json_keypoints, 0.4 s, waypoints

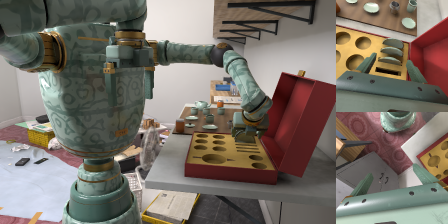R 384 -156 260, 0 0 -100, 0 100 0, 110. L 510 297 75, -34 63 -70, 88 48 1, 83. Base. Camera 823 -562 362, -61 76 -23, 78 63 1
{"right": {"points": [383.9, -155.8, 379.8, 383.9, -221.1, 259.9, 383.8, -91.1, 259.6]}, "left": {"points": [550.1, 221.1, 158.8, 555.0, 321.5, 75.4, 464.4, 272.4, 74.6]}, "base": [0.0, 0.0, 0.000]}

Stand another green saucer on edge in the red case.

{"right": {"points": [383.5, -155.5, 380.0, 383.5, -220.8, 260.2, 383.5, -90.8, 259.8]}, "left": {"points": [533.2, 240.4, 196.2, 545.8, 339.1, 111.7, 451.5, 297.5, 111.9]}, "base": [0.1, -0.1, 0.000]}
